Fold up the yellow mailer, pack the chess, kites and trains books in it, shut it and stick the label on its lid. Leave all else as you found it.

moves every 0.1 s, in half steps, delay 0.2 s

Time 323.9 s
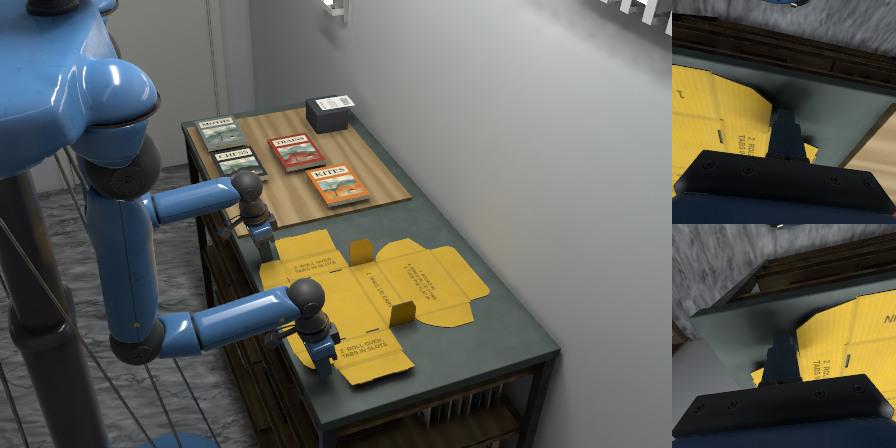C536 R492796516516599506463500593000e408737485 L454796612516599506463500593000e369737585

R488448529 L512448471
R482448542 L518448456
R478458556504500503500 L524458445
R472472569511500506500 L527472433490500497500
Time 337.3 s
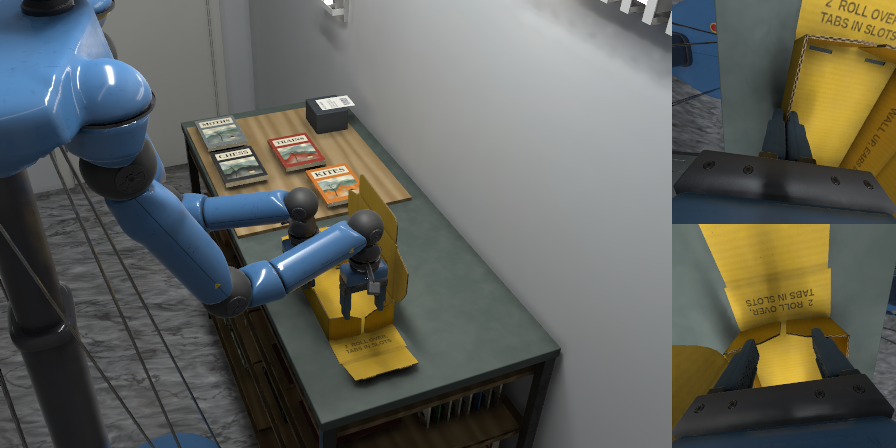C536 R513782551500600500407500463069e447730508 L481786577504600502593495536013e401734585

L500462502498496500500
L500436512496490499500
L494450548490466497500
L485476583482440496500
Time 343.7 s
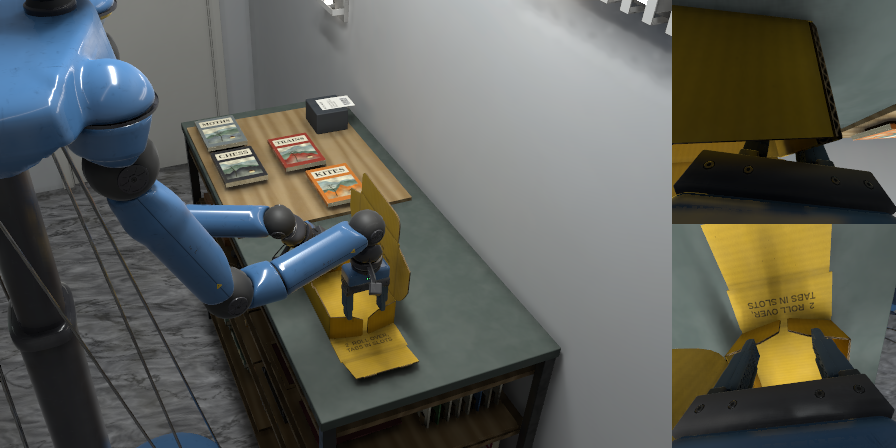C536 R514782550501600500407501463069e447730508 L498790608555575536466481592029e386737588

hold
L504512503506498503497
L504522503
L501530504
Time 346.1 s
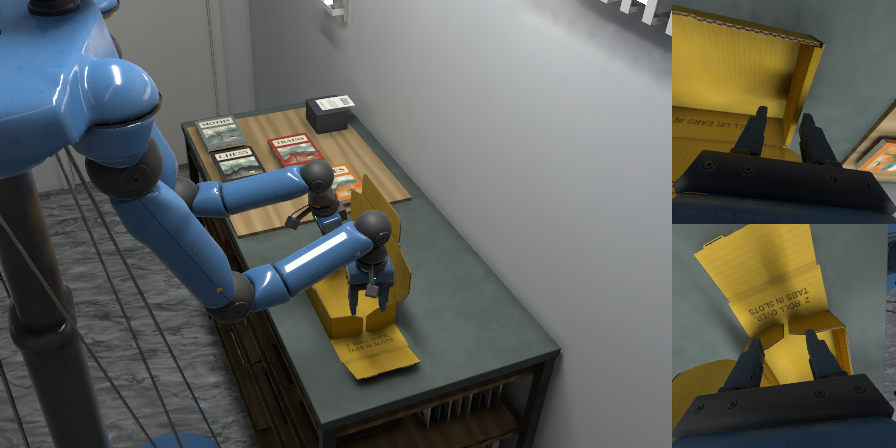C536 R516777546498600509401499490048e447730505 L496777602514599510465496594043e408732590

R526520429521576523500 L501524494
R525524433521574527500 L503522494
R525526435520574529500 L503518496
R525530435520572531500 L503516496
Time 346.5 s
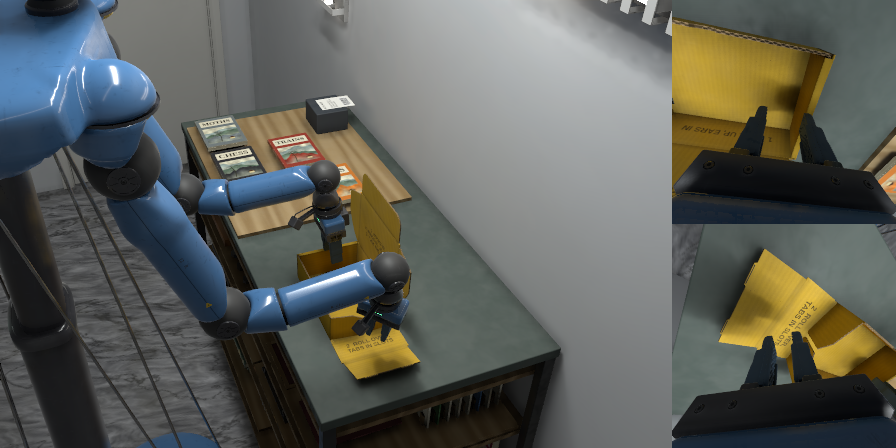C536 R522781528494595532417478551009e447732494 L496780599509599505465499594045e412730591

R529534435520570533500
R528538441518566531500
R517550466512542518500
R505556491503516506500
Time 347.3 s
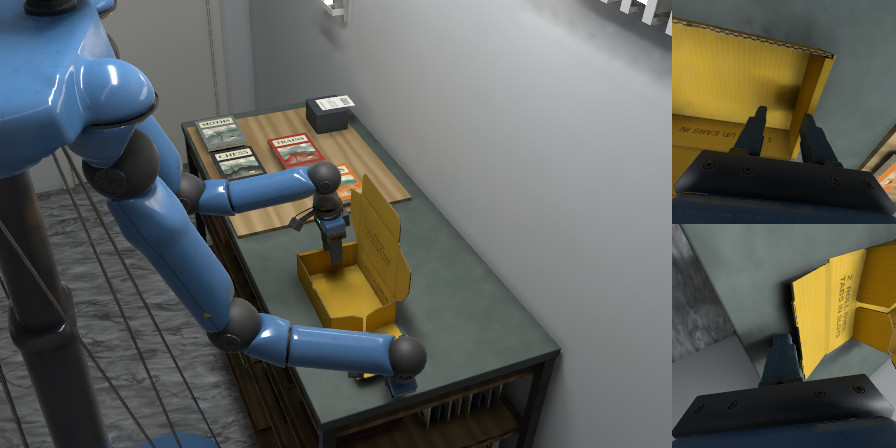C536 R527796513495585552470449581000e452730486 L496780599509599506465498594044e412730590

hold
hold
R504502501
R506504501
hold
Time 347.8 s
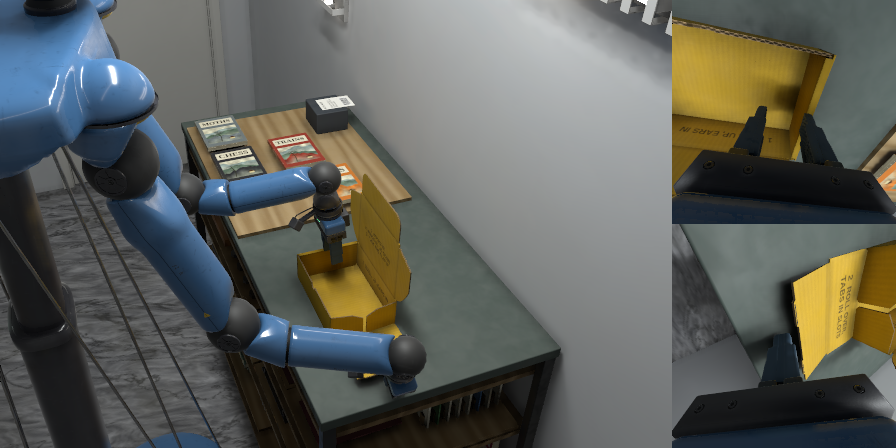C536 R527796513496586552470450581000e452730486 L496780599509599506465498594045e412730590

hold
hold
R499500510
R495498520500500500540
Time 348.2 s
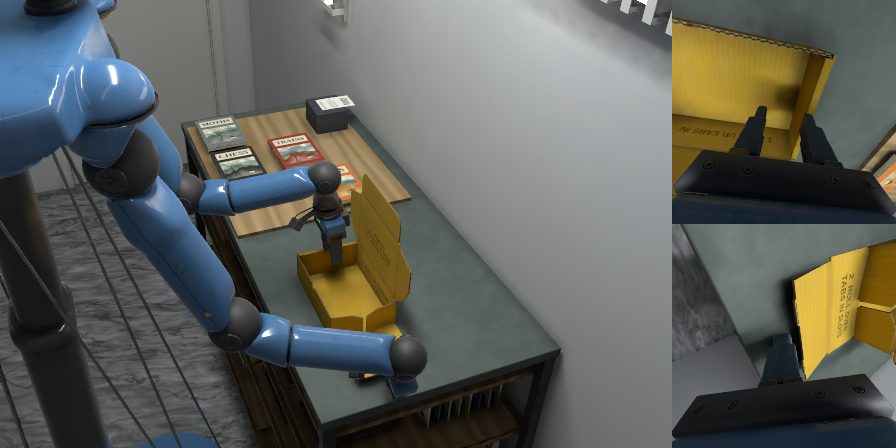C536 R528796513496586552469450581000e452730486 L496780599509599506465498594045e412730590

R492480527506500503540
R492458531511500506540
R489446537515500506540
R489446539517500506540
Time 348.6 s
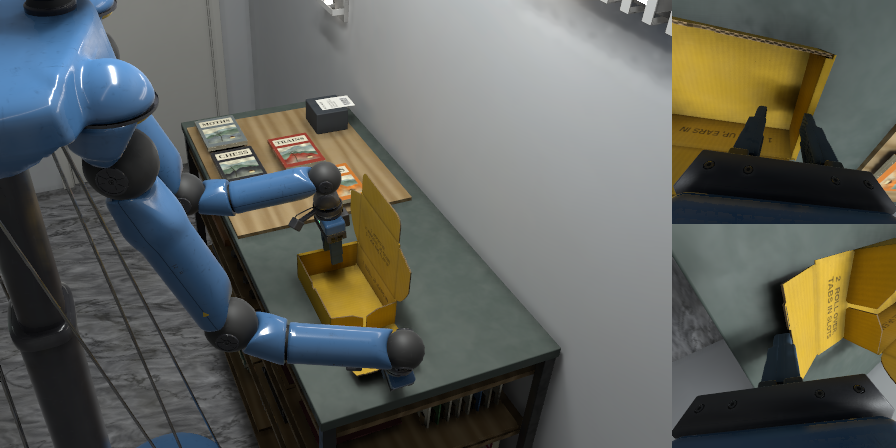C536 R526793517495584554470447580004e451730487 L496780599509599506465498594045e412730590

R493466525513500506540
R499490510506500503527
hold
hold
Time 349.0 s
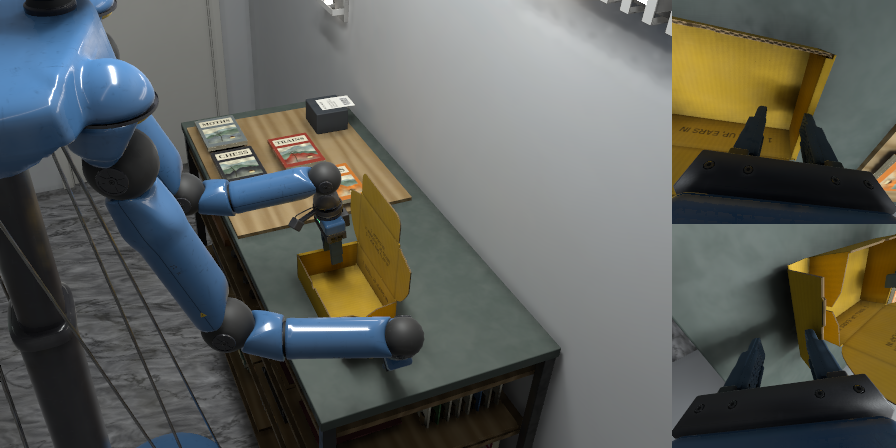C536 R524783523492578562472439574062e449731487 L496780599509599506465498594045e412730590

hold
R499500508
R489484539506500503500
R476472571511498506500
R470482585517498506500
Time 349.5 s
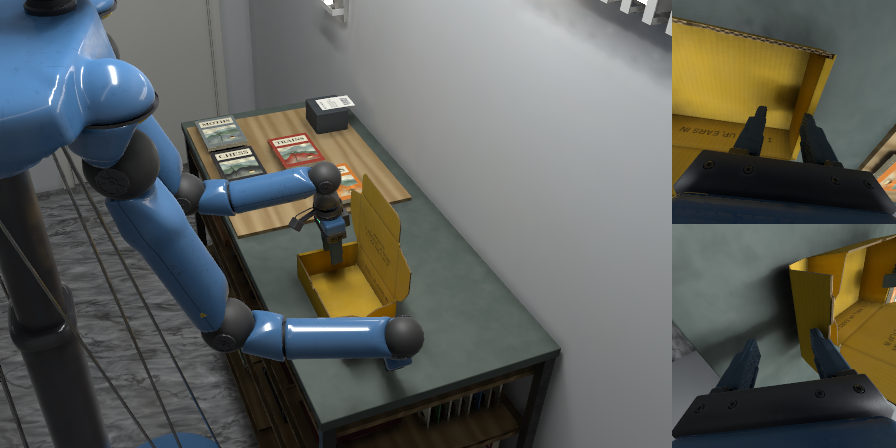C536 R524783523492578562472438574066e449731487 L496780599509599506465498594045e412730590

R470500585521500509500
R474512575515500508500
R477518564504500503476
R484514546475500491500
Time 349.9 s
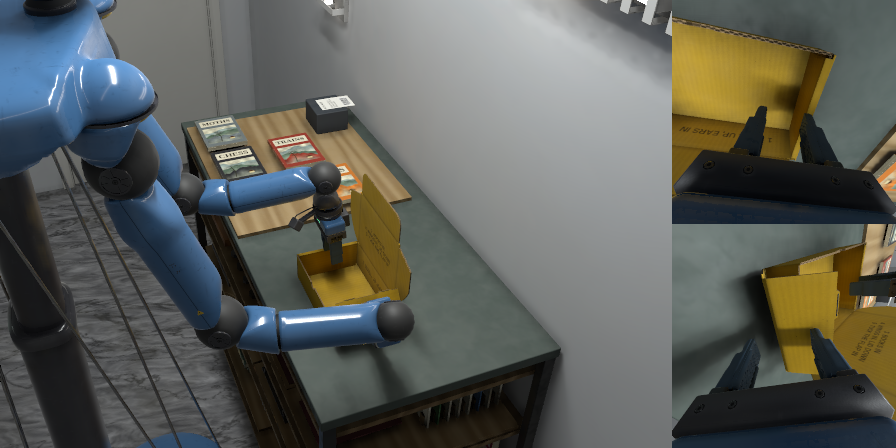C536 R517779540488569571475428565067e446732490 L496780599509599506465498594045e412730590

R489506533448500481500
R492502527439500476500
R495506525443500476500
R502520518461504475500
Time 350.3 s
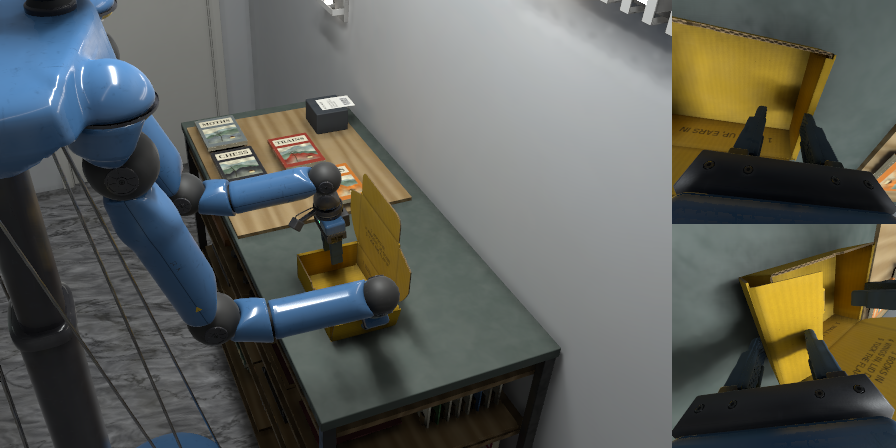C536 R513781552494584554470447580044e440734496 L496780599509599506465498594045e412730590

R511532510480506471500
R514540504490504468500
R516542504492504469500
R515542506490506468500
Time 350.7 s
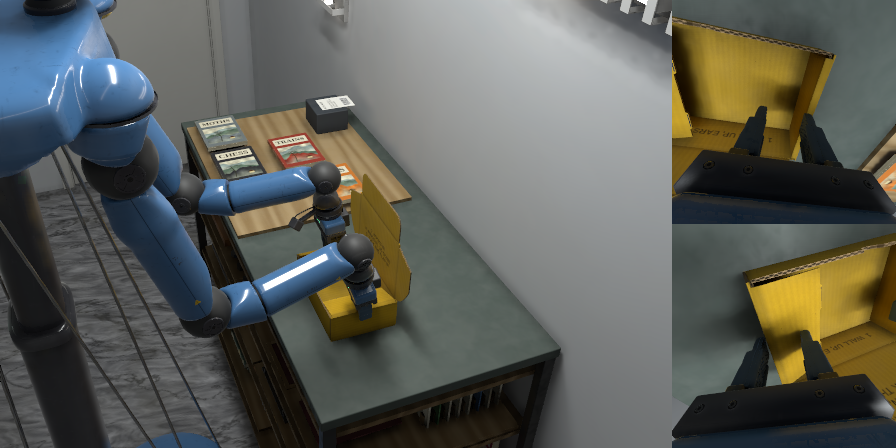C536 R513784555511594531466474590043e436734499 L496780599509599506465498594045e412730590

R516538504488506468500
R517524496485502464500
R520508487479498459489
R523496483478498455500
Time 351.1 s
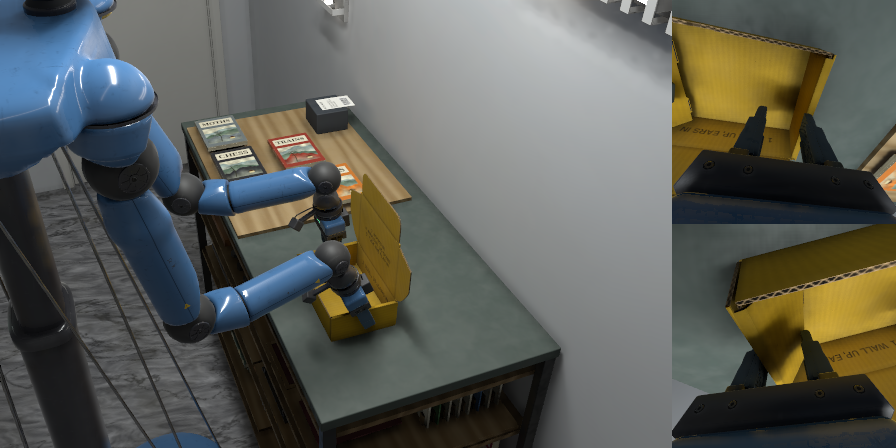C536 R515791556536591522465491593043e429736497 L496780599509599506465498594044e412730590

R521492483480498457466
R514496490487498474500
R509500495495500491500
R507504495496502497500
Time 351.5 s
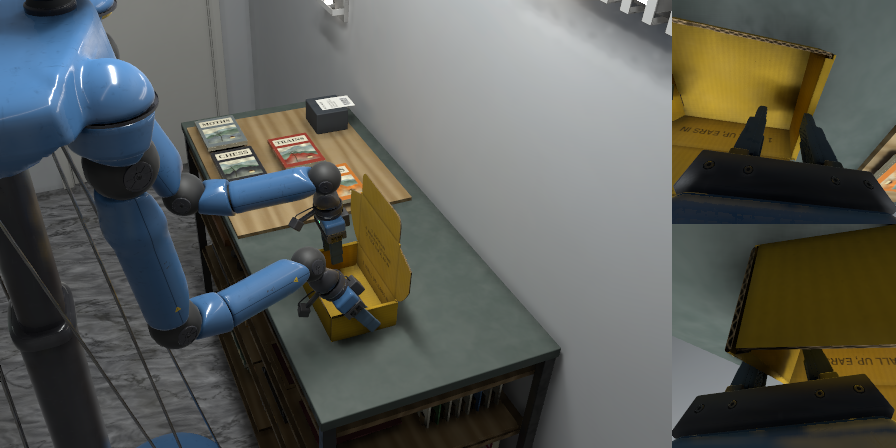C536 R518791553564576509465519592038e423737494 L497780599509599505465498594043e412730590

hold
hold
hold
R504514501494502499497
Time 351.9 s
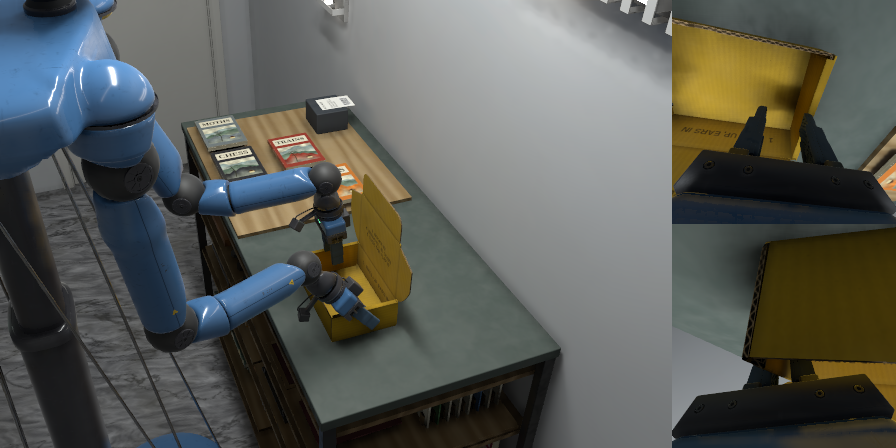C536 R519790552565575510465518592019e422737493 L497780598509599506465498594045e412730590

R504522501
R504532499
R505540497
R505534497488502498500
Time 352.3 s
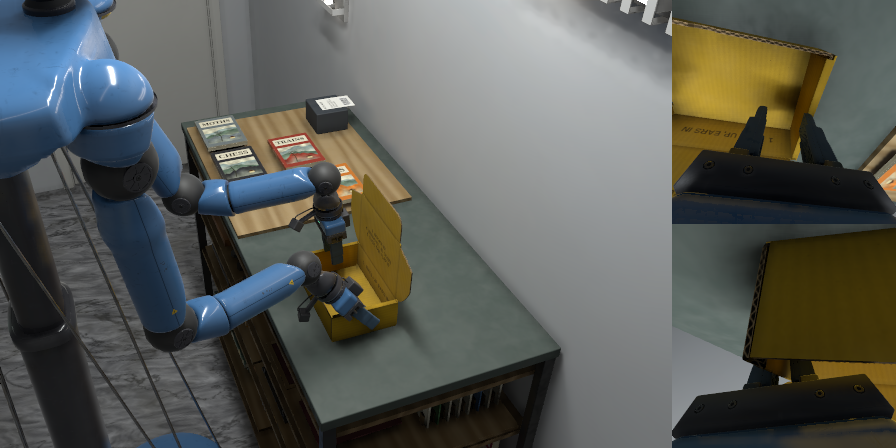C536 R519790552565575510464518592019e422737493 L497780598510599506465498594044e412730590

R505532495484502496497
R505532493484502496500
R505532493486504496500
R505532493488504498497
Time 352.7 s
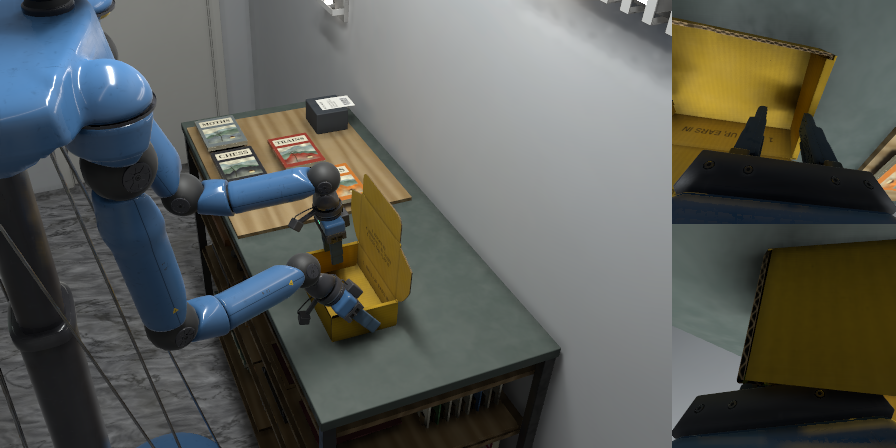C536 R519792551567574507465523591024e423737494 L497780599510599505465498594044e412730590

R505532495492504499518
hold
hold
hold
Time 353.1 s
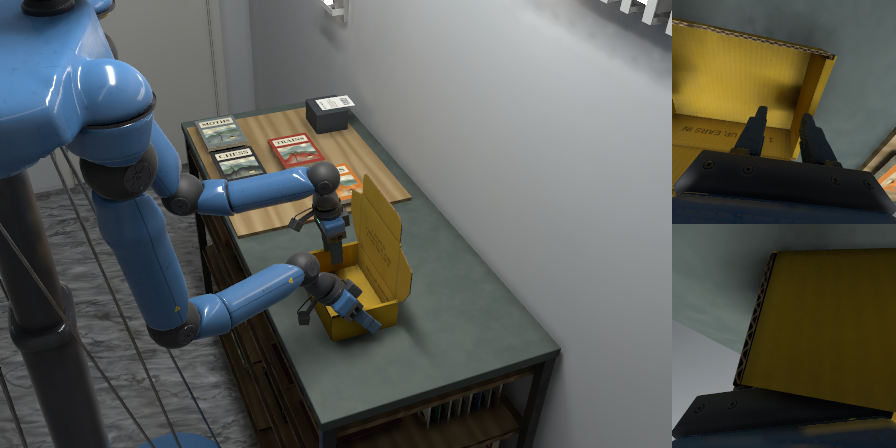C536 R519793551567574503464528589043e424737495 L497780599510599505465499594044e412730590

hold
hold
R501484506496510518500 L502504502
R494450513492516543500 L503494508
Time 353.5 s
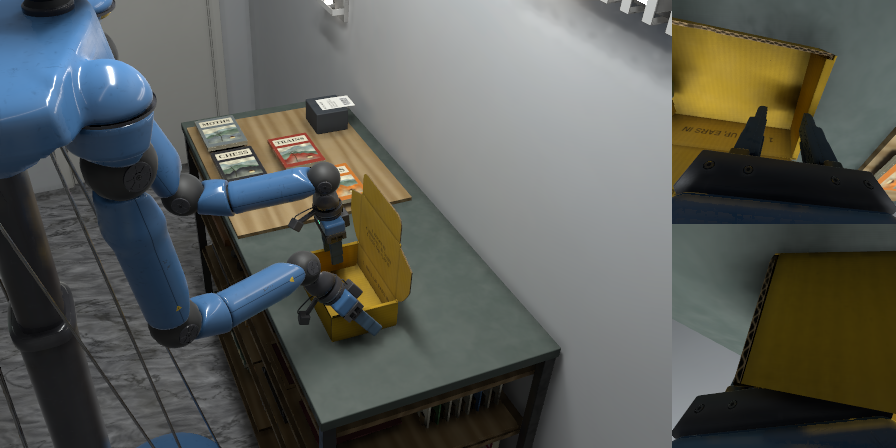C536 R519793551566575503464528589043e424737495 L497780599510599505465498594044e412730590

R492448517500516559500 L505494525
R484476512511512568500 L505502537
R487488506514506558500 L500520526
R493492507512502544500 L499532504
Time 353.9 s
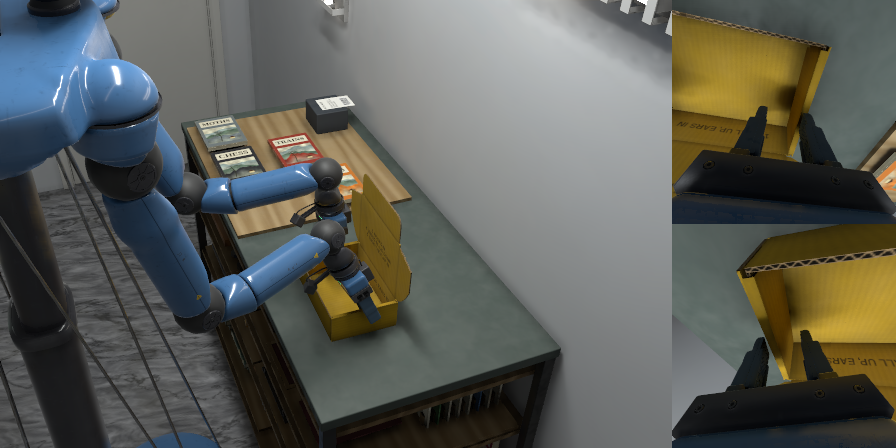C536 R518786553536593497465517592043e433735503 L498780602509599504465499594043e412730591

R495496509507502525500 L501524490
R494498517 L504508488
R492500531 L501500510
R490500543502498500500 L493500535500498500500
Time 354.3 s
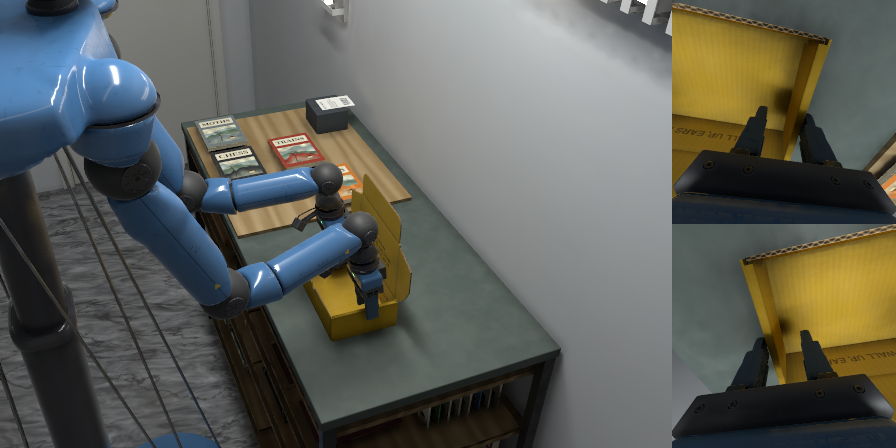C536 R516785555510599503465500594043e445730508 L498785603510599504465500594044e413730592

R488500557 L489500551
R487500565500498500500 L486500557
R488498561 L487500555
R489498549 L490500545498498500500
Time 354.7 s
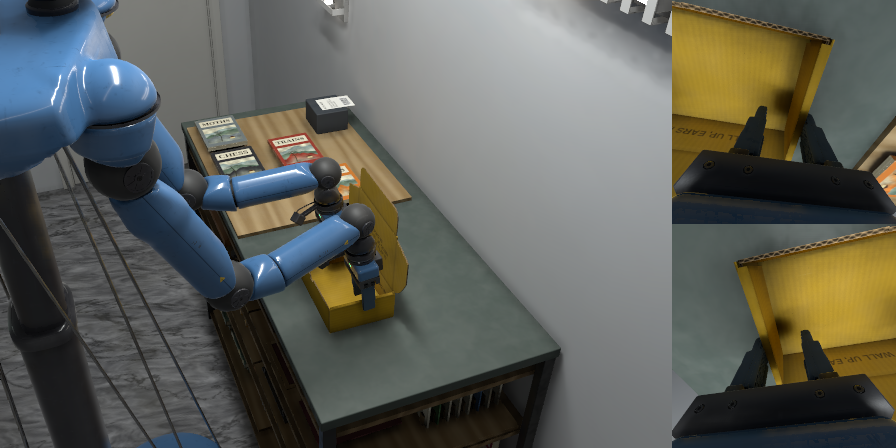C536 R514785565510599503464500593044e446729512 L496785612509599504464499593045e413730594

R497496522 L492498531
R505490497 L493490521
R503460490 L496460512
R493434491 L490434501
